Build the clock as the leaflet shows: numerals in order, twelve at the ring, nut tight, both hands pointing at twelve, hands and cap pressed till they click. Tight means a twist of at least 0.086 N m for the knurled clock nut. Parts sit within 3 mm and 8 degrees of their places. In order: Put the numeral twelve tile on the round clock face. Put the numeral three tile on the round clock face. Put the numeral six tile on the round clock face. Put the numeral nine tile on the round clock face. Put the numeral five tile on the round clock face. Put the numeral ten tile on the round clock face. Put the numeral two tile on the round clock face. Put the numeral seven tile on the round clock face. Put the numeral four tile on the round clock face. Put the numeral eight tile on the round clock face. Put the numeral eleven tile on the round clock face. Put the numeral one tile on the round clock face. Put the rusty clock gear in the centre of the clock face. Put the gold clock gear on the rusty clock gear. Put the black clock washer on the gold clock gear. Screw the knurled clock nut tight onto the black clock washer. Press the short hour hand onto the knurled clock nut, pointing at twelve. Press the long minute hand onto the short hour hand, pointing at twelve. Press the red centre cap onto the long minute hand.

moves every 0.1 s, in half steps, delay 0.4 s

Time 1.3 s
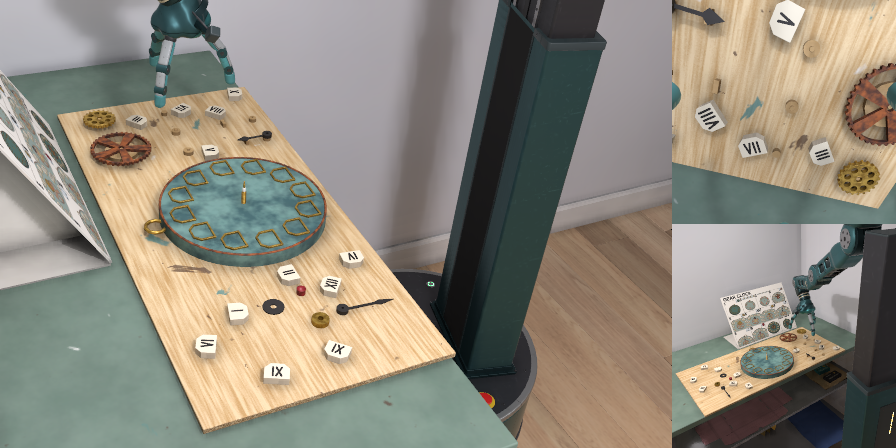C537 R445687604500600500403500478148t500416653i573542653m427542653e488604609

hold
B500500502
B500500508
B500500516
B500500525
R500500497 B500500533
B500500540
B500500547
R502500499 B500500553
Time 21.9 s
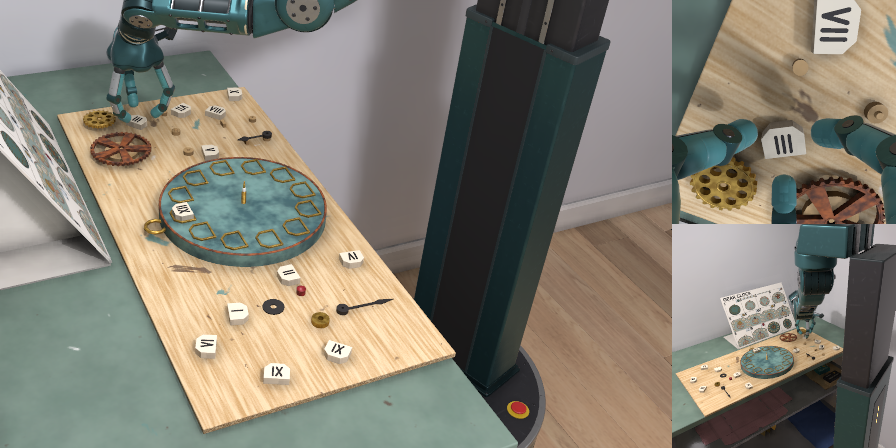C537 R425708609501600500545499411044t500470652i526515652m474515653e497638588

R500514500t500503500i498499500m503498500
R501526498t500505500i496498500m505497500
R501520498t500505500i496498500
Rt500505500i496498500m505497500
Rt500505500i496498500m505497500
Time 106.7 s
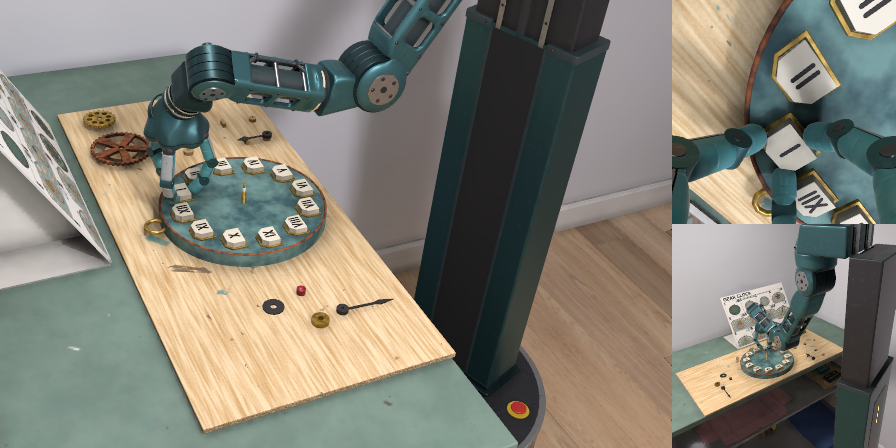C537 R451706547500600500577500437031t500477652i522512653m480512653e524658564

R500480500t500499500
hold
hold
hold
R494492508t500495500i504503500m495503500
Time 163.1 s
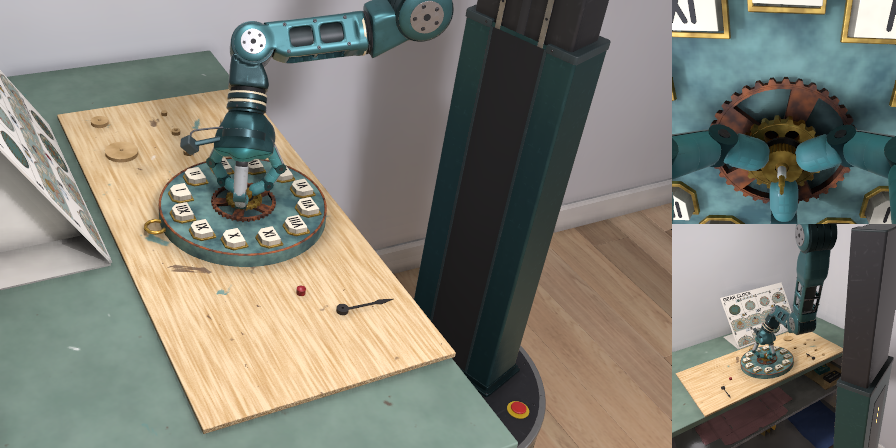C537 R478708546501600501513499599020t500480635i516509635m485509636e541633577

R499496497498540504500i491493493m510491491
Ri491493493m510491492
Rt500507497i492493495m509492493
Rt500505498i495495496m506493495
Ri495495496m506493494
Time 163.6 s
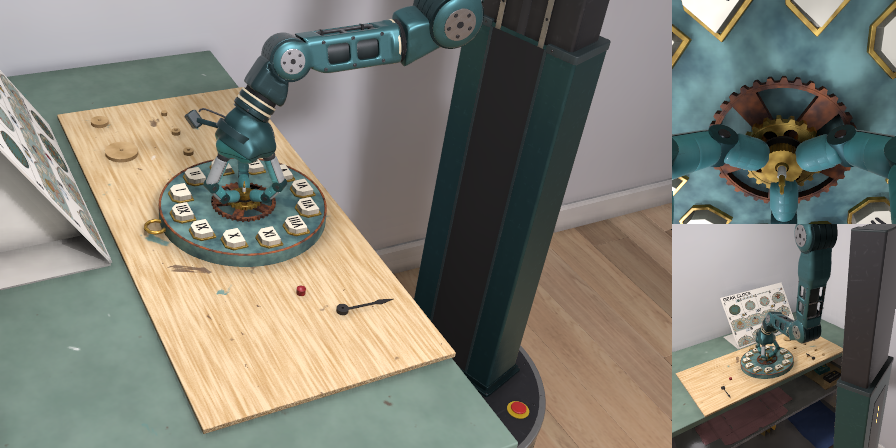C537 R478708546501600500581499559020t500480635i515509635m485509636e552636578

Rt500504497i495495496m506494495
Rt500502499i498498499m502498498
R498494499t500499500i501500500m499500500
Rt500499500
R498498499500496500500t500498500i501501500m499501500
R500500500500468500500t500498499i502501499m498501499
R500500500500436500500t500497499i503502499m497502499
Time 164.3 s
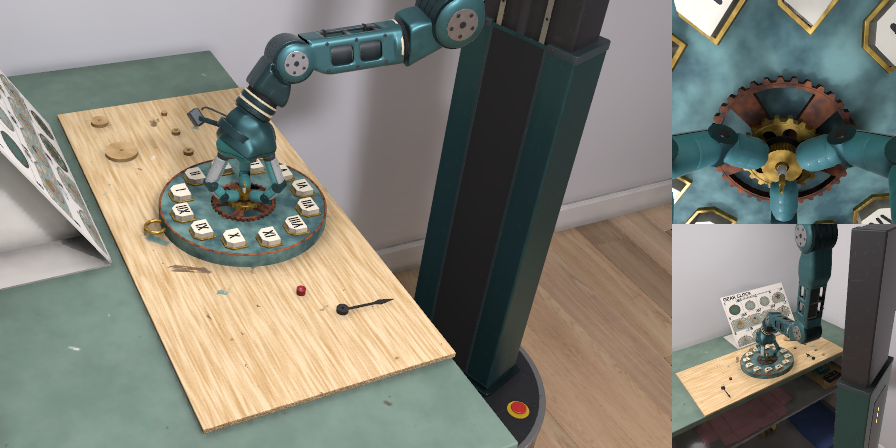C537 R478707546500600500581500558021t500480636i516509636m485509636e553636578

R500500500500412500500t500498500
R497500501500398500500i502501500m497502500
R499500502500392500500i501501501
R498500499500390500500m499501501
R498500499500390500500
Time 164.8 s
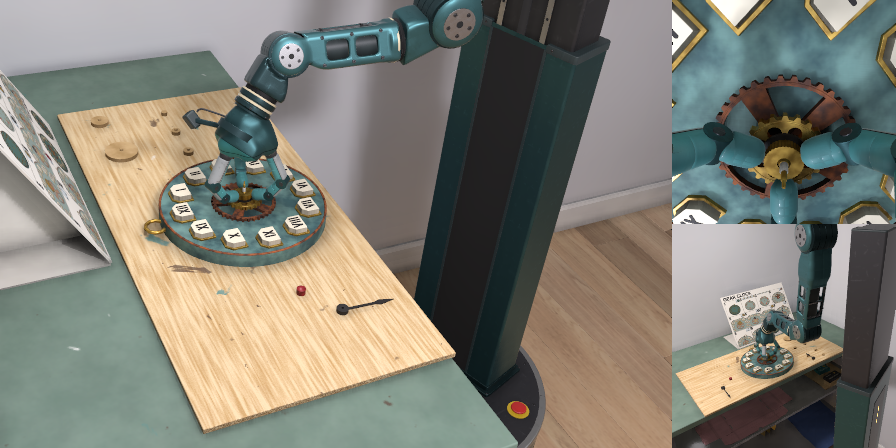C537 R478707545500600500560500580028t500476635i519511635m481511636e550635578

R498500499500390500500
R499500502501390498500
R500500500501388498500t500500501
R500498500501388498500
R500500500501390498500
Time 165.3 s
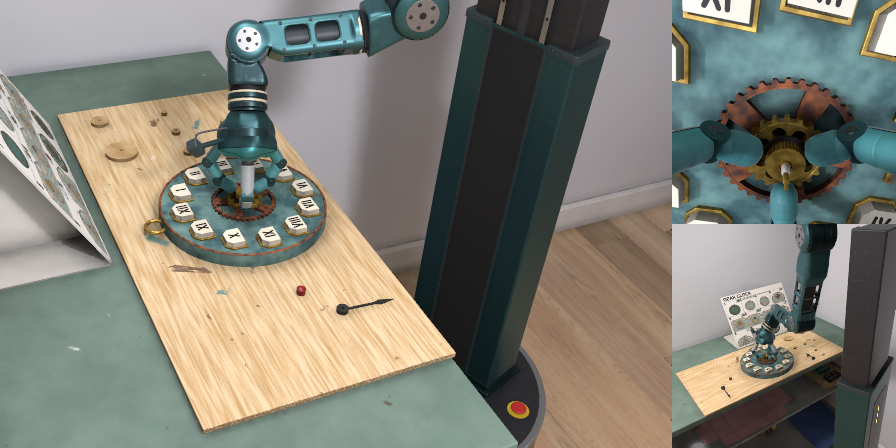C537 R478707545499600500477500597032t500476636i521512636m479512637e537632576

R500500500503390499500
R500500500502390501500
R500498500502390501500
R500498500500390500500
R501500498500388500500
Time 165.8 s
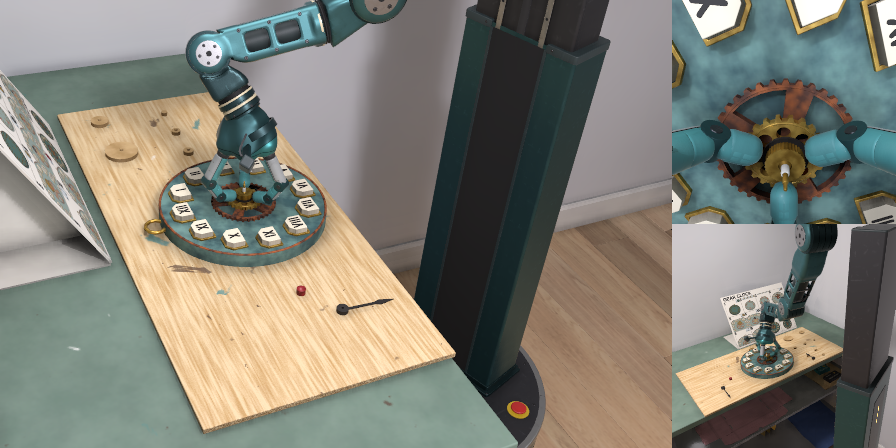C537 R478707546500600499403500524032t500475637i521512636m479512637e518622567

R501500498502390501500
R501500498502390501500
R501500498502390501500
R500500500502390501500
R502500501502390501500
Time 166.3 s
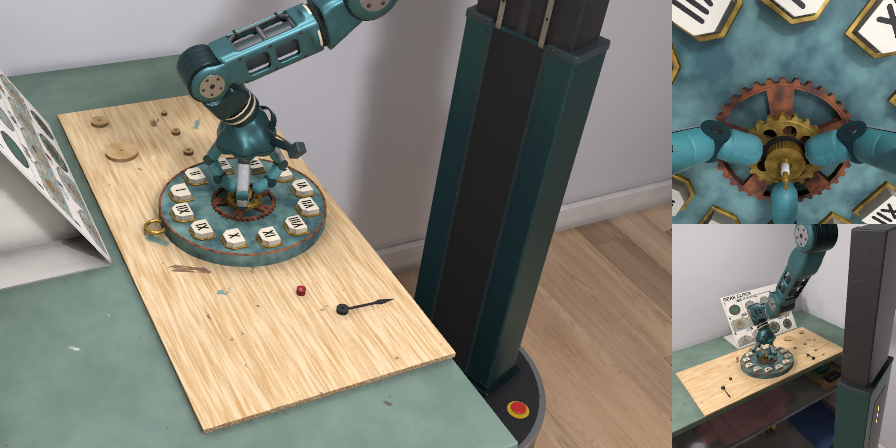C537 R478707546500600499427499431032t500476637i521512636m479512637e520621560

R502500501499390502500
R503502499499390502500
R502500501499390502500
R500500500500390500500
R500500500500390500500
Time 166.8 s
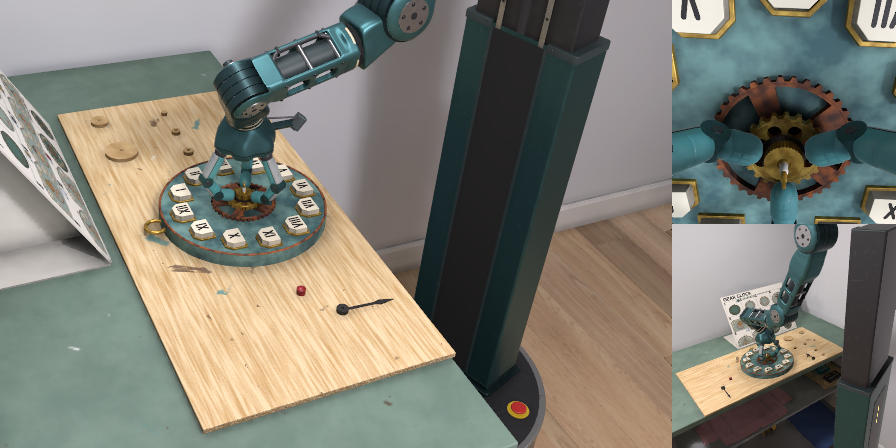C537 R478707546500600500508500400032t500476637i521512636m479512637e532628562

R502502501499390502500
R502500501498410504500
R500500500498452504500
R498500499
hold
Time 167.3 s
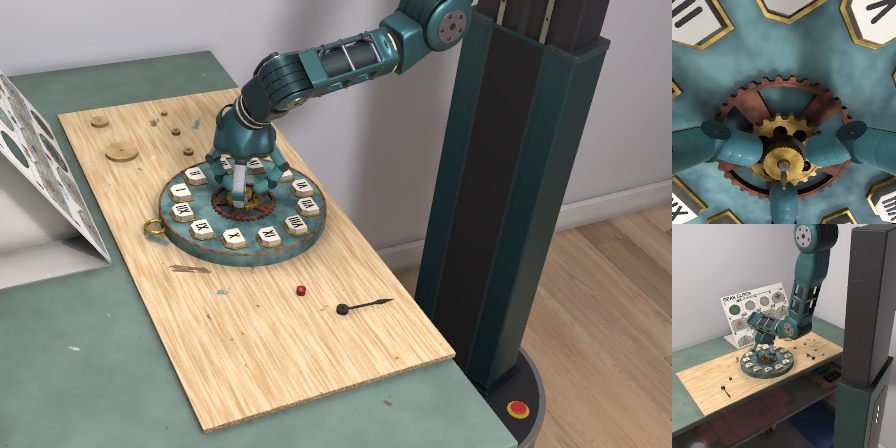C537 R478707545501600501593499462032t500476637i521512636m479512637e550635574

hold
Rt500505500i496498501m505497500
R502502501
Rt500505500i496497500m505497500
R502502501499506497500t500504500i495497500m505497500
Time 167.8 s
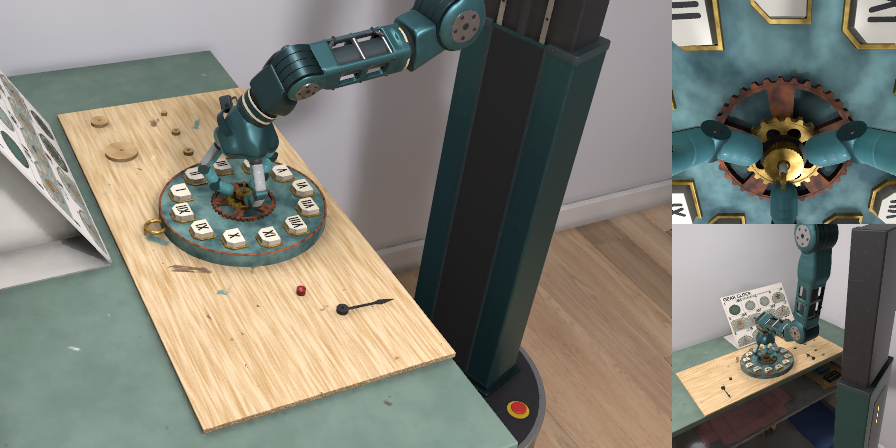C537 R478707546499600500600501493032t500476637i521512636m479512637e552636576

R501502498499542497500t500499499i499499499m501499499
R501502498501582498500t500503497i494497496m506497496
R500502500500604500500t500507495i490494492m510494492
R500500500500608500500t500510494i487493491m513493491
R500500500500610500500
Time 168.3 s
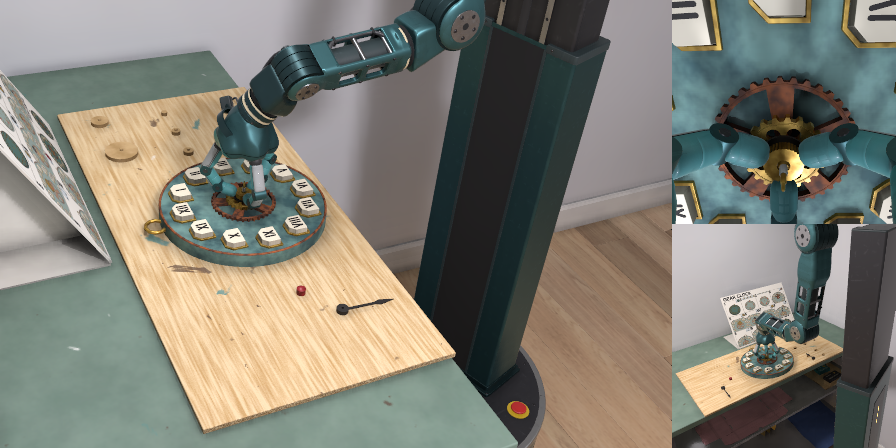C537 R478707546500600500600500491022t500480637i517510637m483510637e552636576

R500500500501610498500t500508495
R500498500501610498500
R500498500501612498500i489493492
R500498500501612498500
R500498500501610498500
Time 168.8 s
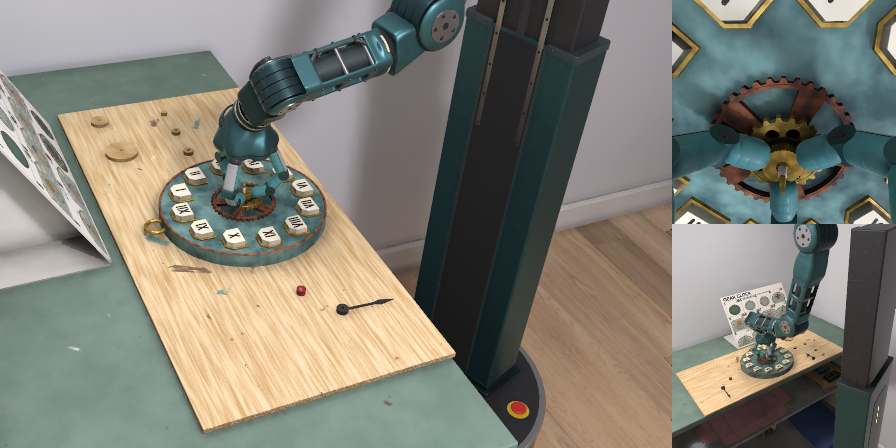C537 R478707545500600499557499418020t500481636i516509636m484509636e541632567

R502498501500610500500
R502498501500610500500
R502498501501610498500
R502498501499610497500
R502498501498610499500
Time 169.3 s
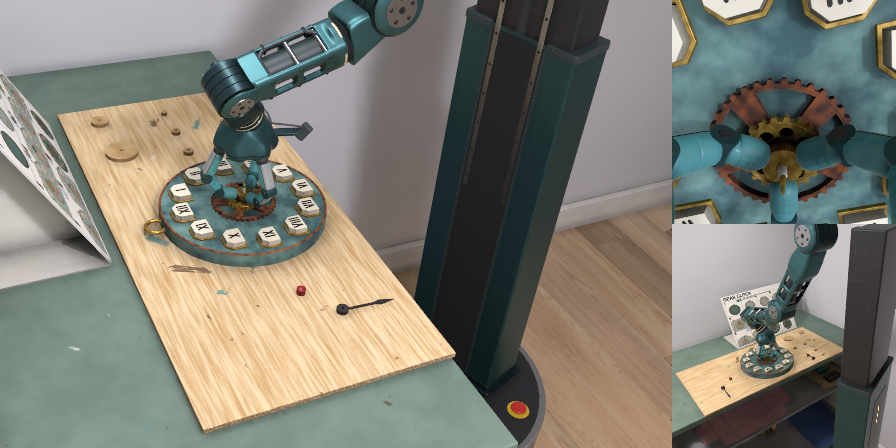C537 R478707545500600500462500407020t500481636i516509636m484509636e524623560

R502498501499610502500
R502498501499610502500i489493492m512492490
R502500501499612502500
R502500501499612502500
R502500501499612502500
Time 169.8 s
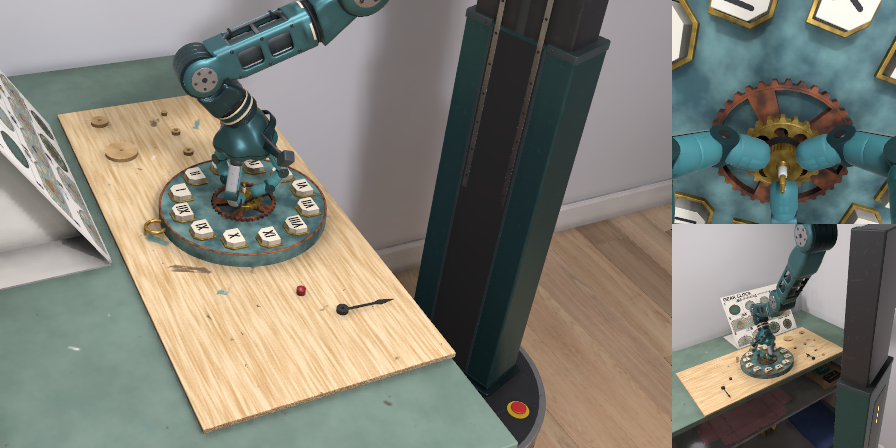C537 R478707545500600500400500491020t500481636i516509636m484509636e516620565

R503500499499612502500
R501502498499612502500
R501502498499612502500
R502502501499614502500
R500504500501612503500t500507496i488492491m512492491
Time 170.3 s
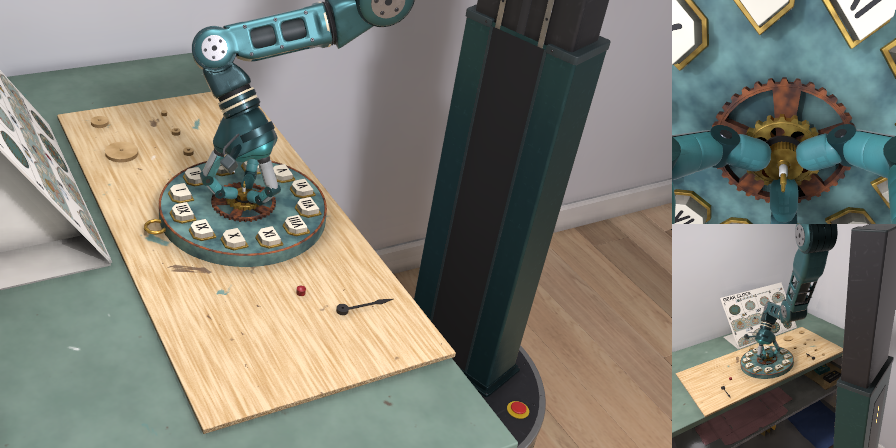C537 R478707546500600501438500579020t500481635i516509636m485509636e530629574

R500504500501612503500m512492492
R500506500501606503500
R500506500501598503500
R501506498501574503500
R501506498503540504500
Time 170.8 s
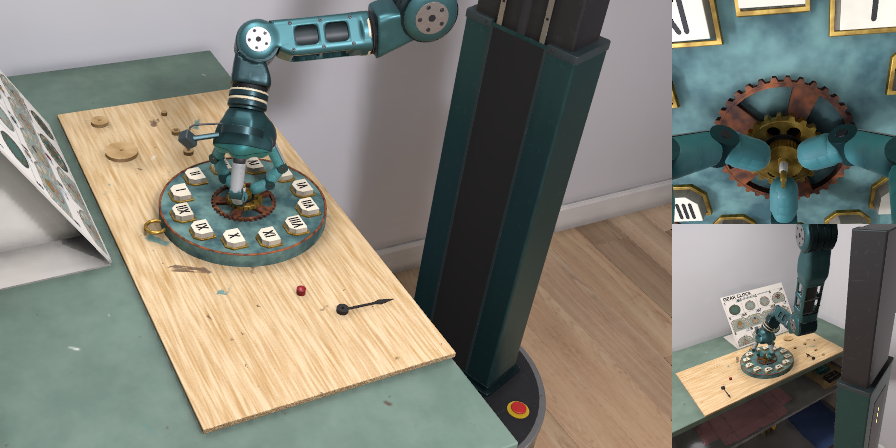C537 R478706546502600500532500595020t500481635i516509636m484509635e547635578

Rm511492491
Rm511492492
Ri488492492m511492492
Rt500504498i493496496m506495496
R500502500t500501500i499499500m501499500
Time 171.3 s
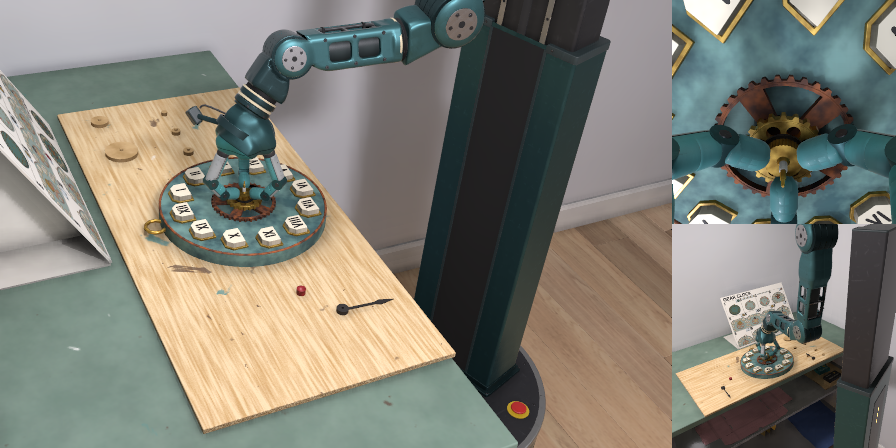C537 R478706546501600499581500558020t500481635i516509636m485509636e553636578

Rt500499500i501500500m499500500
Rt500498500i501501500m498501500
Rt500497500i502501500
Rm498501500
R497496501t500499500
R497490501
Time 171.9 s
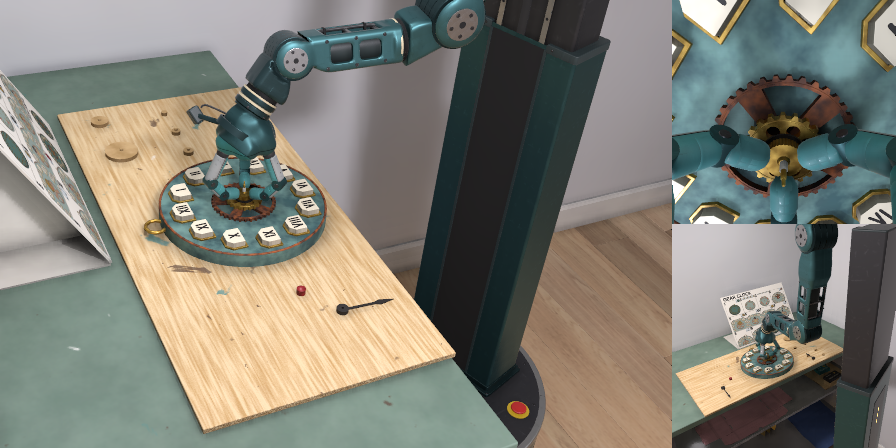C537 R478706545501600500582500558021t500481635i517510635m485509635e553636578

R497480501m498501500
R500472500t500500501i501501501m498501501
R502462510500498500500
R503450533500490500500
R506454566500476500500
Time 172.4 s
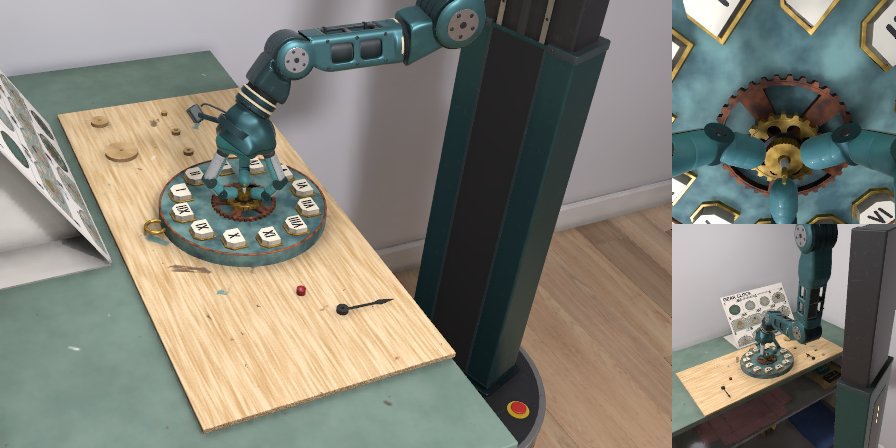C537 R478705545500600500581500558025t500478635i518510636m483510636e553636578

R509478604501454498500
R511502627501436498500
R511516636500426500500
R509526635500426500500
R510536633500430500500
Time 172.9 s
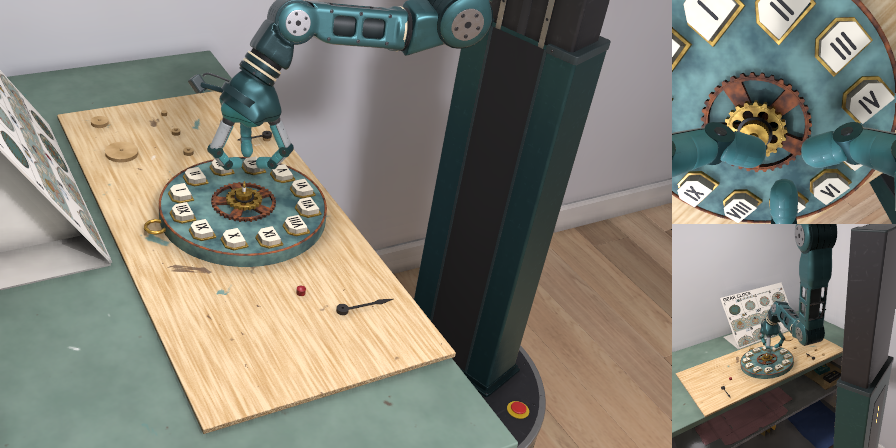C537 R480695558500600500570500571027t500478636i519511636m481511636e557636581

R511542627501440498500
R511546614501456498500
R510544586503474499500
R506538548
R502526519
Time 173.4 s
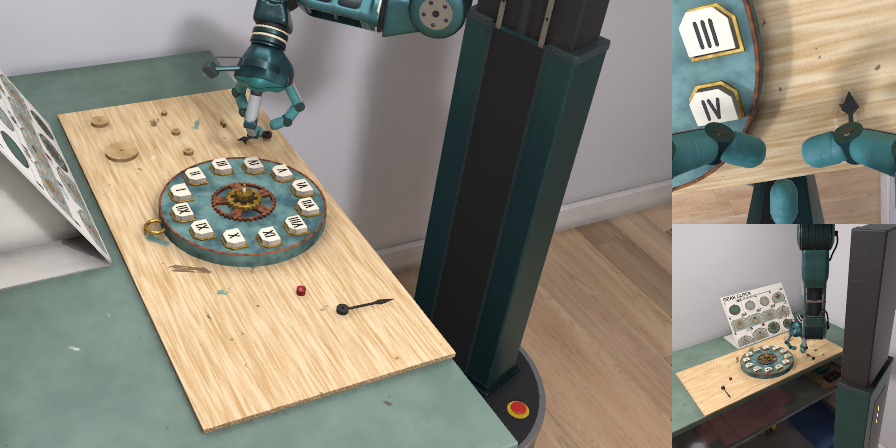C537 R482701589499600499520501598027t500478636i519511636m481511636e550635586

hold
hold
R500500500
hold
R500508500t500505500i496498500m504498500
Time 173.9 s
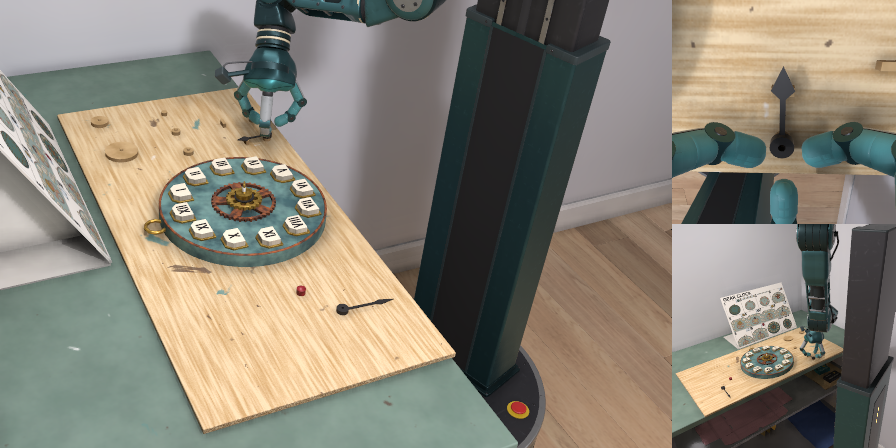C537 R484710605499600499504501600027t500478636i519511636m481511636e541633594

R501520498
R500524496t500505500i496497500m504497500
Rt500504500i496497500m504497500
R500504500t500503500i496497500m504498500
Rt500504500i495497500m504497500
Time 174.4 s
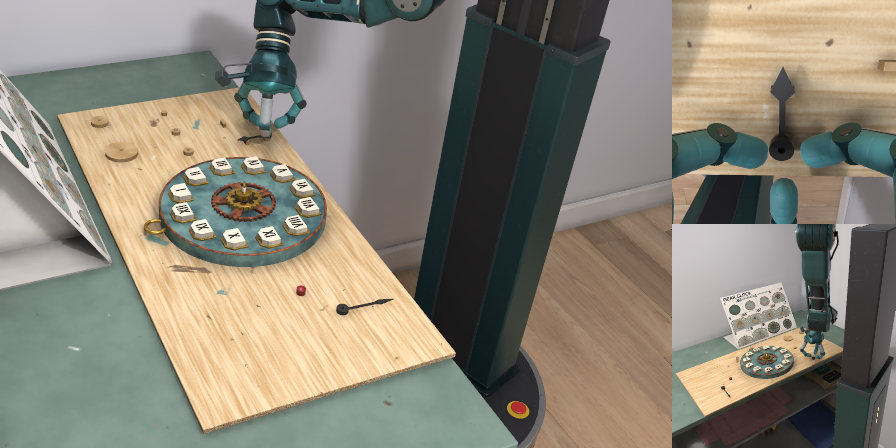C537 R484712605500600500504500600021t500482636i517510637m483510636e541633594

Rt500499500i499500500m501500500
Rt500501498i497498497m503498497
Rt500502498i496497496m504497496
R501498498t500503498
R501492498
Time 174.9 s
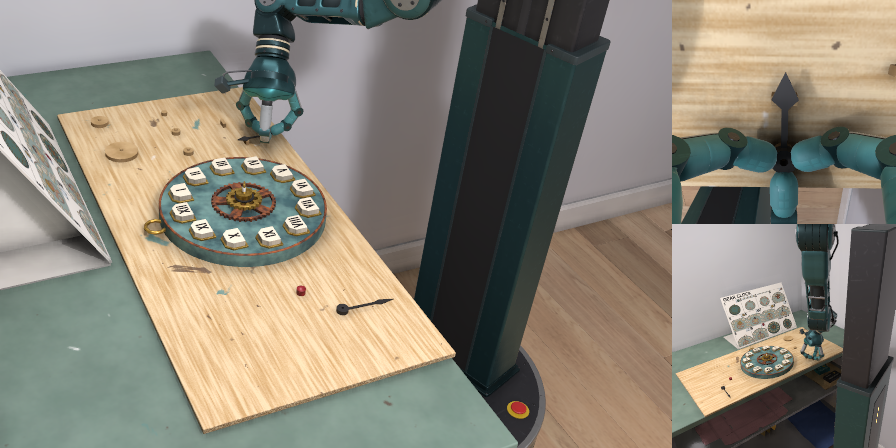C537 R484714604499600500504500600013t500486637i513507637m487507637e540632594

R500488500
R498476495t500504498i495497496m505497497
R498458486500498500500
R497444462501496498500t500505497i494496495m506496496
R495440432
